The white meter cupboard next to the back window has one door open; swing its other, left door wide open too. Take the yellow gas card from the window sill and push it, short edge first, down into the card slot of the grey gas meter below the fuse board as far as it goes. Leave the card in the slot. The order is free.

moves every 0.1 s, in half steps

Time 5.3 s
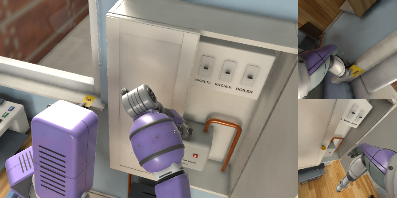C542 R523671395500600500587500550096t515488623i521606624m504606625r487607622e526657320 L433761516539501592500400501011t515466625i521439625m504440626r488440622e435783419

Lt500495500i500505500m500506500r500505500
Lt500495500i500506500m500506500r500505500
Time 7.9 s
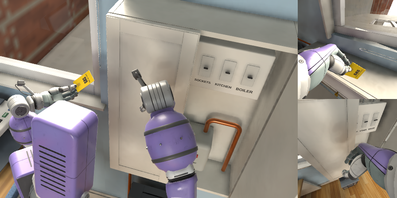C542 R508658414456583535576513564018t516533622i521564624m504568624r488572622e530663324 L436691472591460514481432429000t516456623i520446625m503449625r488455620e398768434

R468474534521494522500i500505501m500501501 L523402422543532513500t502466480m502513493r500499501
R468474534521494522500m500503501 L536404422542528518500
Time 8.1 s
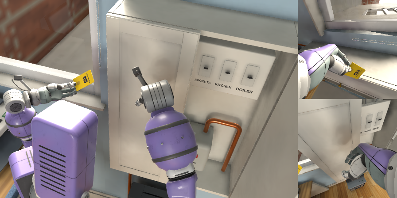C542 R505655417449576540573515567030t515525624i521570625m504571625r488572622e530664326 L439681463593465498476443421000t515456623i520446625m501449625r488454620e396760440

R470474532520494520500i500502500 L554408425539526525500
R471478531516494518500 L570412428537522531500
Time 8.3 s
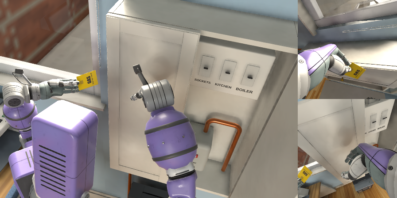C542 R501653421443569544571515569033t515523625i521571625m504571625r488572622e530665328 L446672454596476485475452416000t515456623i520446625m501449625r488454620e393749446

R475480526515496517500 L580416433534518534500
R480482522513496515500 L582422437531514532500
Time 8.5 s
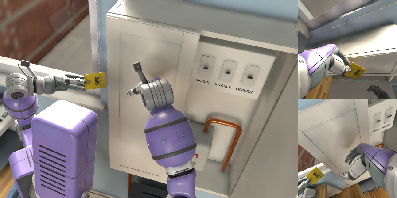C542 R499650424438564546569515571033t515523625i521571625m504571625r488572622e530666329 L454664447597490477475459412000t515456623i520446625m501449625r488454620e389734451

R484486518511496511500 L575432447525510527500
R486488514508498509500 L565444457520504523500
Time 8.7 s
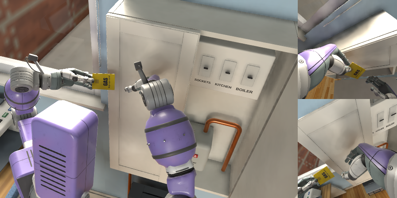C542 R497649425436560547567516572033t515523625i521571625m504571625r488572622e530667331 L460659442597499474476463410000t515456623i520446625m501449625r488454620e388719453

R490492510507498508500 L545462472515502517500i499522489m504514492
R491494508505498507500 L529476482510502510500
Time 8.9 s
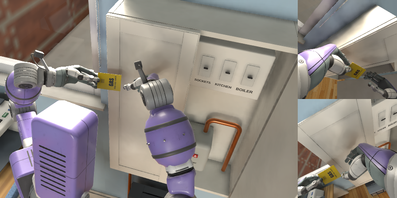C542 R496648427433557548566516573033t515523625i521571625m504571625r488572622e530667332 L466654438596509474478467408000t515457623i521446625m502449625r488454620e388708454

L513488493
R498498503 L504496498t501468483i499520491m502513493r499499501
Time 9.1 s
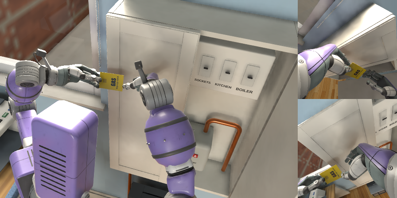C542 R495648427433556548566516573033t515523625i521571625m504571625r488572622e530668332 L467653438596510473478468408000t516457623i521446625m503449625r488454620e388705453

Lt499476488i499515493m502510494r499498501
hold
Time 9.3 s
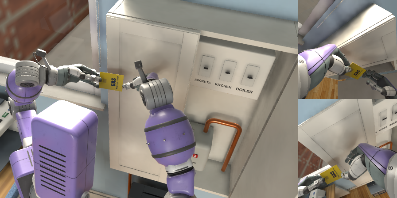C542 R495647427433556548566516573033t515523625i521571625m504571625r488572622e530668332 L467653438596510473478468408000t515457624i521446625m506448625r487453621e388705453

Rt500505500i500495500m500495500r500508500 Lm498509495r500498501
Rr500516501 Li498514494r501500500
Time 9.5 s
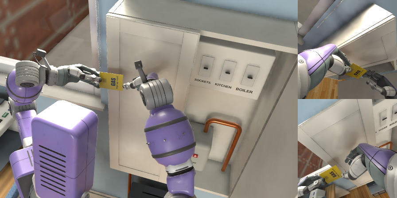C542 R495647427433556548566516573031t515524625i521570625m504570625r488573622e530668332 L467653438596510473478468408000t515457624i522447625m505448625r487452622e388705453

Rr501516501
Rr500516500 Lt500475488i498513494m501511494r500502499
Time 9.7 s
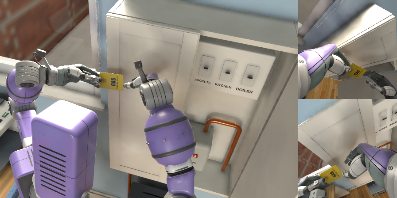C542 R495647427433556548566516573024t515527625i521567625m504566625r488588623e530668332 L467653438596510473478468408000t515457624i521446625m504448625r488452622e388705453

Rr499516498
Rr499516497
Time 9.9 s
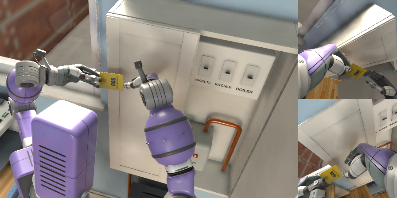C542 R495647427433556548566516573023t515528625i521566625m504566625r487598622e530668332 L467653438596510473478468408000t515457624i522447625m506448625r487453621e388705453

Rr499516496
Rr499516495
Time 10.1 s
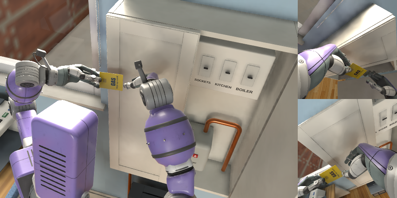C542 R495647427433556548566516573023t515528625i521566625m504566625r487608619e530668332 L467653438596510474478468408000t515457624i522447625m506448625r487453621e388705453

Rr499513496
Rr499509497
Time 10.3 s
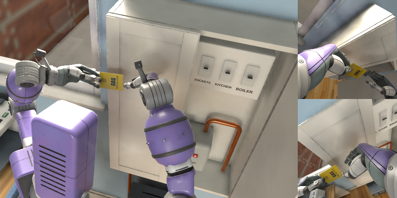C542 R495647427433556548566516573023t515528625i521566625m504566625r486617616e530668332 L467653438596510474478468408000t515457624i522447625m506448625r487453621e388705453

Rr499507498
Rr499506498
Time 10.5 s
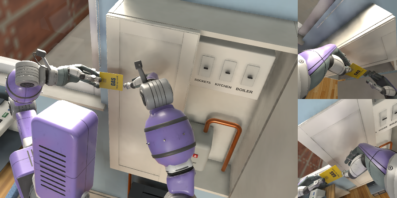C542 R495647427433556548566516573023t515528625i521566625m504566625r485622615e530668332 L467653438596510474478468408000t515457624i522447625m506448625r487453621e388705453

Rr500505498
R497500500r500504498
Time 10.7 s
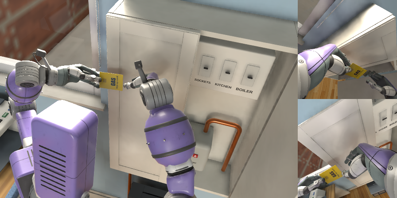C542 R495647427433556548566516573023t515528625i521566625m504566625r485625614e530668332 L467653438596510474478468408000t515457624i522447625m506448625r487453621e388705453

R489504504491502505500r500502499
R477508510483504512500
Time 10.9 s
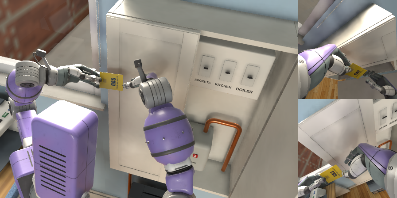C542 R494648427432556547566521572023t515528625i521566625m504566625r485626613e529667333 L467653438596510474478468408000t515457624i522447625m506448625r487453621e388705453

R462510516480504512500
R454512517481502511500
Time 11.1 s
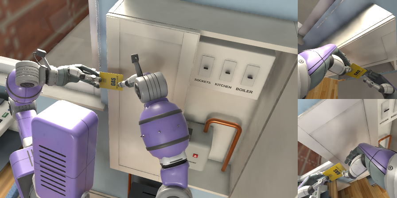C542 R490649429430556544566528570023t515528625i521566625m504566625r485626613e526666336 L467653438596510474478468408000t515457624i522447625m506448625r487453621e388705453

R462510513488502506500
R474506507495502503500
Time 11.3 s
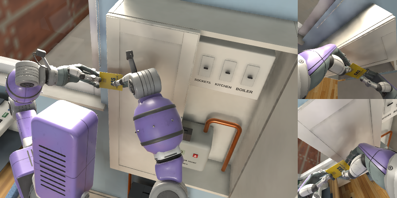C542 R486650430429556542566533568023t515528625i521566625m504566625r485626613e523664338 L467653438596510474478468408000t515457624i522447625m506448625r487453621e388705453

R489502504
hold
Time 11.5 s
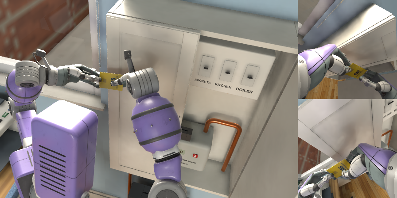C542 R485650431429556542566533568023t515528625i521566625m504566625r485626613e523664339 L467653438596510474478468408000t515457624i522447625m506448625r487453621e388705453

hold
hold
Rt501518497i501494500m500493500
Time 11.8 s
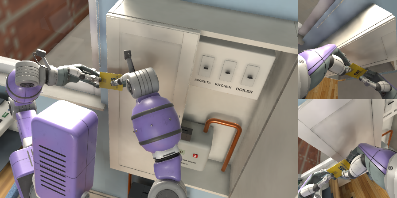C542 R485650431429556542566533568023t515528625i521566625m504566625r485626613e523664339 L467653438596510474478468408000t515457624i522447625m506448625r487453621e388705453

Rt502523494i500488496
Rt503523494i500488496m500493500
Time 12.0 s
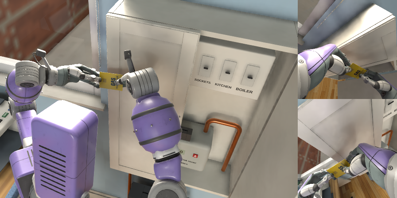C542 R485650431429556542566533568000t516545621i521558623m504560625r485626613e523664339 L467653438596510474478468408000t515457624i522447625m506448625r487453621e388705453

Rt503515495i499488495m500497500
Rt504518492i499488495m500498500 Lt501475488i498513495m499511493
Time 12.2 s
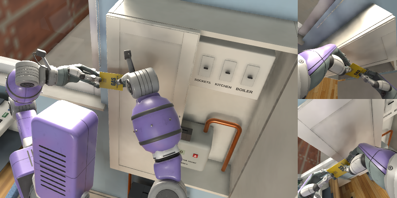C542 R485650431429556542566533568000t517547621i521558623m504560626r485626613e523664339 L467653438596510474478468408000t515457624i522447625m506448625r487453621e388705453

Rt504522489m500496499
Rt504522489m500494498
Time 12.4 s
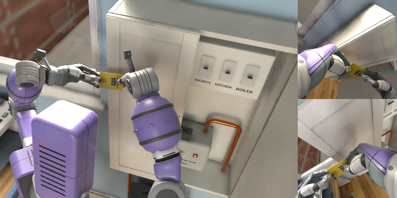C542 R485650431429556542566533568000t517549621i521559623m504560626r485626613e523664339 L467653438596510474478468408000t515457624i521446625m504448625r487453621e388705453

Rt504522489m500493498
Rm500491496 Lr501502499
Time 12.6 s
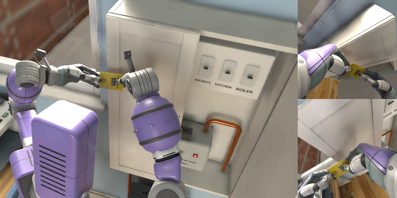C542 R485650431429556542566533568000t517549621i521559624m504560626r485626613e523664339 L467653438596510474478468408000t515457624i520446625m504448625r488454621e388705453

Rt504522489m501489495
hold
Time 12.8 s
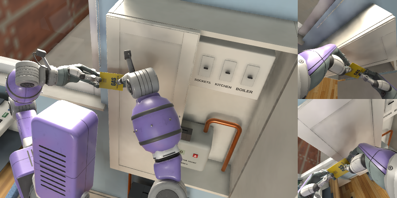C542 R485650431429556542566533568000t517549621i521560624m503560626r485626613e523664339 L467653438596510474478468408000t515457624i520446625m504448625r488455620e388705453

hold
L501500498t501481492i500511496m501508496
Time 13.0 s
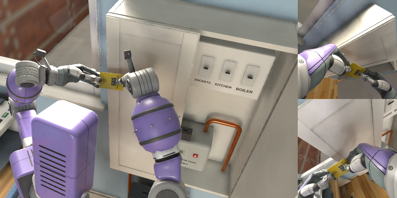C542 R485650431429556542566533568000t517550622i521560624m504560626r485626613e523664339 L467653438596510474478468408000t515457624i520446625m504448625r488455620e388705453

R503498500 Lt500493498i500504499m500503499
R504498498 L503500500t500501500i500499500m500499500r500499500
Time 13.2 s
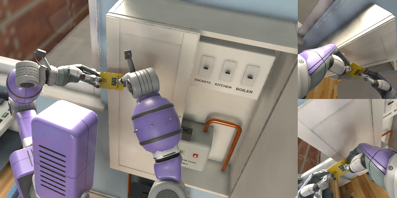C542 R485650431429556542566533568000t517550622i521560624m504560626r485626613e523664339 L467653438596510474478468408000t516458624i521445626m504448625r488455620e388705453

R506500499 L500500500r500498500
R514510495508498503500 L479504507t499502499i499499499m500498499r500497500
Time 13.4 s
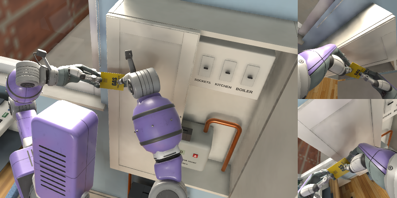C542 R486650431428555542565533568000t518550622i521561624m504559626r485626613e523664339 L467653438596510474478468408000t516459624i521443626m504447625r488454620e388705453

R526520493515496507500 L453506514500500497500t499502500i500498500m500497500r500497500
R550532485526496513500 L427508524498498493500t500506500i500495500m500493500r500492501
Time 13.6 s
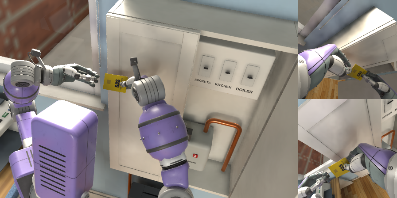C542 R489652430426550545563530571000t518550622i521561624m504558626r485626613e528668336 L461654440596508474478468408002t515461624i520443626m504445625r488452620e388708454

R572542480535494517500 L411508532494498488500t500511501i500490500m500489501r500486501
R588552475542492521500 L411506532489498479500t500512500m500489500r499483501
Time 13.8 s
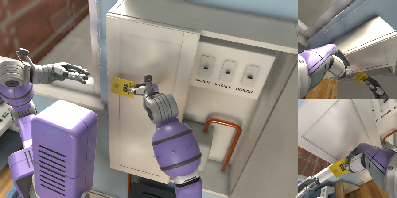C542 R497657427422539549560523576000t518550622i521561624m504558626r485626613e538678331 L451655443597502474477467409015t515467624i520437625m504438625r488442621e388715453

R589556474544492522500 L425504530483496469500i500494500
R594560474546492523500 L431502530482496465500r499493501
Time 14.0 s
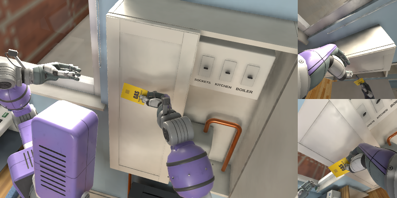C542 R506662425418524553557515581000t518550622i521561624m504558626r485626613e546692324 L444655447596489476474464411024t515473624i520433625m504433625r488434621e388722453

R593556476544490522500 L438500527483496466500t500502500
R600558479536490518500 L446500524486496469500
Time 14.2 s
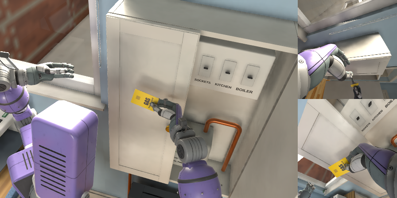C542 R516668422415510552553506585000t518550622i521561624m504558626r485626613e550707319 L437654450595476478470462412026t515473624i520433626m504433625r487433622e390728453

R608560483527490514500 L458500518487496475500
R613558495515488510500 L470498512491498483500
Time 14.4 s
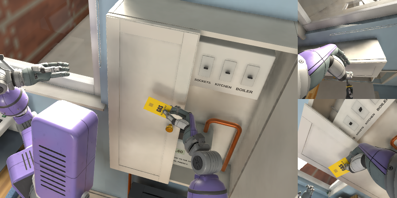C542 R528673420413501550550501587000t518550622i521561624m504558626r485626613e550720318 L433654451592467481468461414026t515474624i520433626m504433625r487433622e391732453

R604550510506486505500 L483498509494500488500
R576538529502486501500 L491500505
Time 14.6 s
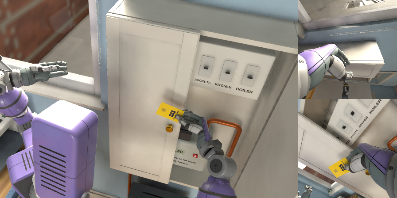C542 R539678422411499545545500589000t518550622i521561624m504558626r485626613e549725321 L432653452591463481466461414026t515474624i520433626m504433625r487433622e391733452

R547526544501490498500
R529510551500490497500
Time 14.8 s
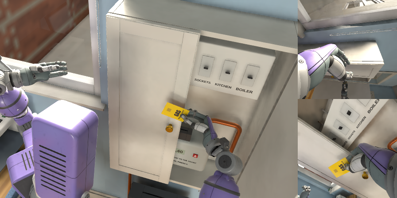C542 R543681427409500542542500591000t518550622i521561624m504558626r485626613e547725327 L431653452591463481466461414026t515474624i520433626m504433625r487433622e392734452

R521502547498488499500
R511500529
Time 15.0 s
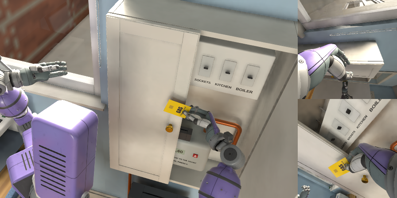C542 R544680431407500537537500593000t518550622i521561624m504558626r485626613e545720335 L431653452591463481466461414026t515474624i520433626m504433625r487433622e392734452

R503502510500498500500
R501500498
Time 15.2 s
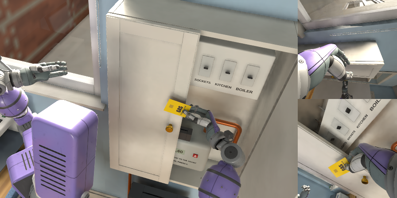C542 R544681431407500537537500593000t518550622i521561624m504558626r485626613e544719336 L431653452591463481466461414026t515474624i520433626m504433625r487433622e392734452

hold
R499500502500500500500
